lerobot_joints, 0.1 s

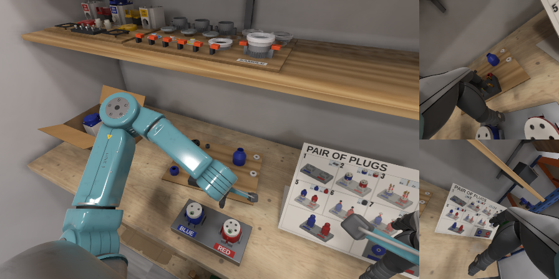R joints 118 21 -51 99 71 -113 66, 491 -75 343, 9 12 -99, 99 6 10, 96, tips 15 -12 123, 21 106 124, 4 106 125. L joints 146 46 -122 131 85 -96 126, 443 263 124, 0 0 -100, -63 -78 0, 36, tips 15 -7 125, 16 -73 126, 6 -43 74. Torso joints 238. Base. Camera 202 -31 668, 42 64 -65, 84 -55 0
{"right_j1.pos": 117.7, "right_j2.pos": 20.8, "right_j3.pos": -51.2, "right_j4.pos": 98.5, "right_j5.pos": 71.0, "right_j6.pos": -113.4, "right_j7.pos": 66.0, "right_grip.pos": 100, "right_thumb_x.pos": 15.0, "right_thumb_y.pos": -12.0, "right_thumb_z.pos": 123.1, "right_index_x.pos": 21.2, "right_index_y.pos": 105.6, "right_index_z.pos": 124.3, "right_middle_x.pos": 4.0, "right_middle_y.pos": 106.3, "right_middle_z.pos": 125.3, "left_j1.pos": 145.7, "left_j2.pos": 46.2, "left_j3.pos": -122.1, "left_j4.pos": 130.7, "left_j5.pos": 84.6, "left_j6.pos": -95.5, "left_j7.pos": 126.1, "left_grip.pos": 38, "left_thumb_x.pos": 15.4, "left_thumb_y.pos": -6.8, "left_thumb_z.pos": 124.9, "left_index_x.pos": 15.7, "left_index_y.pos": -73.0, "left_index_z.pos": 125.8, "left_middle_x.pos": 5.9, "left_middle_y.pos": -43.2, "left_middle_z.pos": 74.4, "t1.pos": 238.0, "forward.pos": 0.0, "left.pos": 0.0, "turn_left.pos": 0.0}

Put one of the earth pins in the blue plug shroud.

{"right_j1.pos": 117.6, "right_j2.pos": 20.8, "right_j3.pos": -51.2, "right_j4.pos": 98.5, "right_j5.pos": 71.0, "right_j6.pos": -113.4, "right_j7.pos": 66.0, "right_grip.pos": 100, "right_thumb_x.pos": 15.0, "right_thumb_y.pos": -12.0, "right_thumb_z.pos": 123.1, "right_index_x.pos": 21.2, "right_index_y.pos": 105.6, "right_index_z.pos": 124.3, "right_middle_x.pos": 4.0, "right_middle_y.pos": 106.3, "right_middle_z.pos": 125.3, "left_j1.pos": 146.4, "left_j2.pos": 51.4, "left_j3.pos": -123.2, "left_j4.pos": 131.9, "left_j5.pos": 80.4, "left_j6.pos": -93.5, "left_j7.pos": 118.1, "left_grip.pos": 25, "left_thumb_x.pos": 15.4, "left_thumb_y.pos": -15.0, "left_thumb_z.pos": 124.6, "left_index_x.pos": 15.7, "left_index_y.pos": -67.0, "left_index_z.pos": 125.8, "left_middle_x.pos": 6.5, "left_middle_y.pos": -43.1, "left_middle_z.pos": 74.9, "t1.pos": 237.8, "forward.pos": 0.1, "left.pos": -0.1, "turn_left.pos": 0.0}
